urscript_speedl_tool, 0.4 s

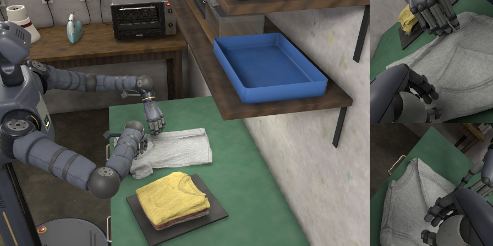R -225 1003 1252, 0 100 0, -10 0 99, 13, tips 15 33 124, 21 61 125, 4 61 125, -13 61 122, -28 63 109. L -168 1017 1429, 2 100 -5, -38 5 92, 10, tips 15 -34 124, 21 -60 125, 4 -59 125, -12 -56 121, -27 -59 109. Base. Camera 1856, -1 56 83, 100 2 0

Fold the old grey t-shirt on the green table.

speedl(in_tool([0.000, -0.011, 0.016, 0.02, -0.01, -0.08]), a=5) # right
rq_move(221) # right
set_thumb([0.000, 0.000, 0.000]) # right
set_index([0.000, 0.000, 0.000]) # right
set_middle([0.000, 0.000, 0.000]) # right
set_ring([0.000, 0.000, 0.000]) # right
set_little([0.000, 0.000, 0.000]) # right
speedl(in_tool([0.093, -0.026, 0.001, 0.00, 0.00, 0.00]), a=5) # left
rq_move(217) # left
set_thumb([0.000, 0.000, 0.000]) # left
set_index([0.000, 0.000, 0.000]) # left
set_middle([0.000, 0.000, 0.000]) # left
set_ring([-0.003, -0.006, 0.002]) # left
set_little([-0.001, -0.003, 0.000]) # left
set_base([0.000, 0.000, 0.000])
